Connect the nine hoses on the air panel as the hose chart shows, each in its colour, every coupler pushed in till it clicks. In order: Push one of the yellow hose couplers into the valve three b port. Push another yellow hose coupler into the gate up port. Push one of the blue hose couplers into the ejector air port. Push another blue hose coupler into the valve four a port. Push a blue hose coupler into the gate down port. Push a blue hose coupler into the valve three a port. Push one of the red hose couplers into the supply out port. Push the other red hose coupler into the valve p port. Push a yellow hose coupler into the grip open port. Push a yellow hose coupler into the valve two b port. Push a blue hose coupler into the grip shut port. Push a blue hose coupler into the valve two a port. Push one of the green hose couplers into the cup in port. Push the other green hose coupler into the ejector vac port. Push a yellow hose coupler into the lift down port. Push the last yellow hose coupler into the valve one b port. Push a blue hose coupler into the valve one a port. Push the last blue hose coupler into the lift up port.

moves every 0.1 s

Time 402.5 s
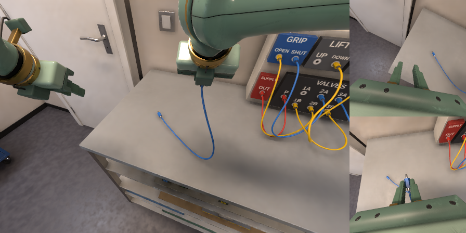C546 R518557333511582556598499481014e584509293 L433564331507582557599500488028e373551269 E500546

L510510509500495500500
L519519518500491500500
L525525525500489500500
L527529527501487500500
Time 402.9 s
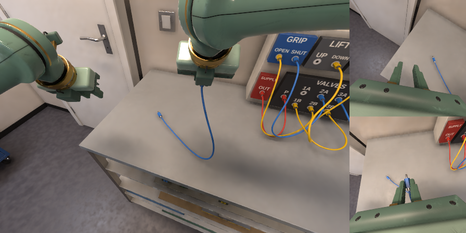C546 R518557333511582556598499481014e584509292 L442573340499582557600500503028e380555278 E500546

L529530528501486500500
L529530528501486500500
L530531528500486500500
L530531527500486500500
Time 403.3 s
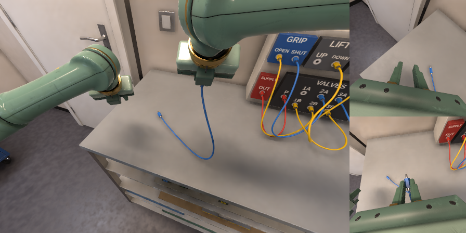C546 R518557333511582556598499481014e584509292 L455587352486582555597500524028e397561291 E500546

L532531526501487500500
L534530524501488500500
L536527518501491499500
L537524512501494499500
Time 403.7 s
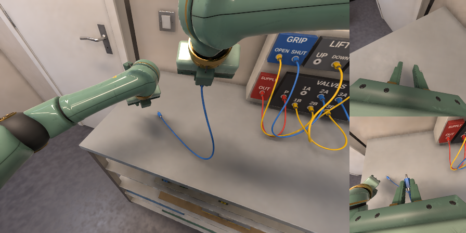C546 R518557333511582556598499481014e584509292 L468599361478582552592500539028e417566299 E500546

L533519507501496500500
L530515504
L527512502
L521509500
